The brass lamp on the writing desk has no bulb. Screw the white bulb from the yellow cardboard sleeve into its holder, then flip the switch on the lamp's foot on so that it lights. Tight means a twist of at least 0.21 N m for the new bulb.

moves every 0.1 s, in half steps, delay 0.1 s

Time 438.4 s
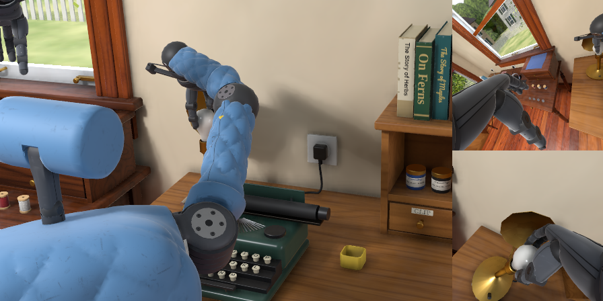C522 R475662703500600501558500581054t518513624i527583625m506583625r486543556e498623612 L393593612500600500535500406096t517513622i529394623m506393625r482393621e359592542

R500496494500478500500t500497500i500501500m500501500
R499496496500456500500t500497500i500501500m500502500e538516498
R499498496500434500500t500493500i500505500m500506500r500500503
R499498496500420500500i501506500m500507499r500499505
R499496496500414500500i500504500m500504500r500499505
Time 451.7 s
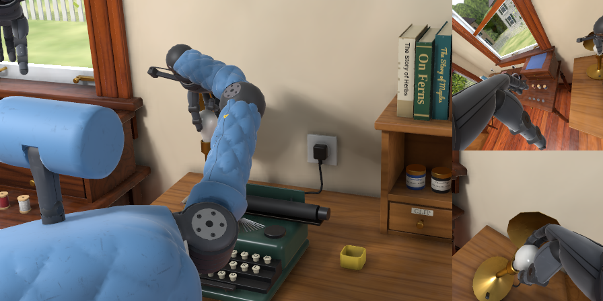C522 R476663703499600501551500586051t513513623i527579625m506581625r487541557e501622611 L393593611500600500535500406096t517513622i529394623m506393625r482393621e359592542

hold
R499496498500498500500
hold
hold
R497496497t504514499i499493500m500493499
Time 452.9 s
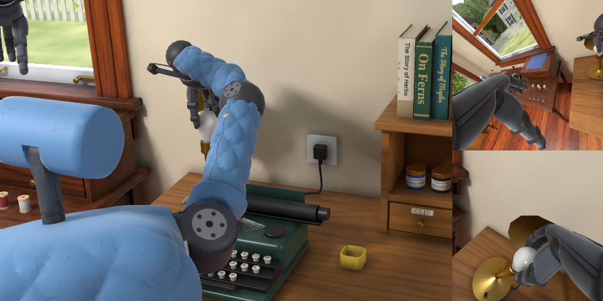C522 R475659703499600501548499588057t516510623i527582625m506584625r486542556e501622610 L393593611500600500535500406096t517513622i529394623m506393625r482393621e359592542

R458440456501480496500m500506500r500498508e504488493
R433466432500464494500t500498500m500502500e525484484
R416494418499450489500r500500504
R416520420499440489500m500499500
R439566451499434489500r500500502
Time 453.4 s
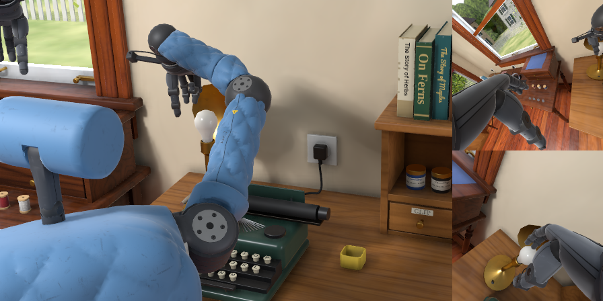C522 R462648690504600502525497597072t516502624i528590625m506591625r487540565e506617606 L393593611500600500535500406096t517513622i529394623m506393625r482393621e359592542

R471604484499434489500
R497624510499440489500
R512622524498448491500
R514608524498456493500
R513590520500464494500
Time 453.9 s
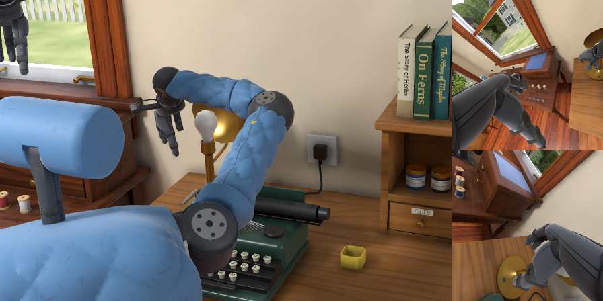C522 R456677687513599506465499594071t516503624i528590625m506591625r487540567e517631609 L393593612500600500535500406096t517513622i529394623m506393625r482393621e359592542

R511562513501474496500
R508536508501484498500
R501516502501492498500
hold
R499498498
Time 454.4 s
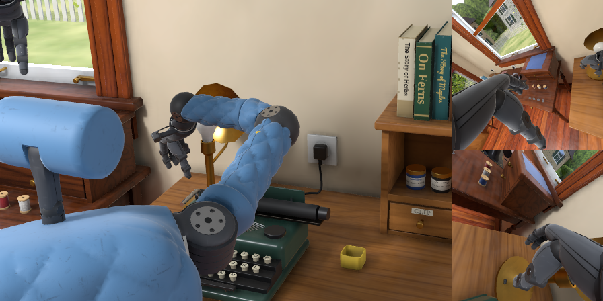C522 R458690691515598509449500586071t516503624i528590625m506591625r487540567e518636610 L393593611500600500535500406096t517513622i529394623m506393625r482393621e359592542

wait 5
R501496498
hold
hold
hold
R501512498
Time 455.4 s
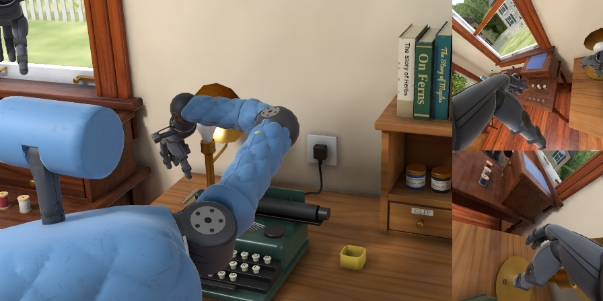C522 R458690691515598509449500586071t516503624i528590625m506591625r487540567e518636610 L393593611500600500535500406096t517513622i529394623m506393625r482393621e359592542

R501530498
R502548501
R503556503500498500500
R503560503
R504560501e489516510
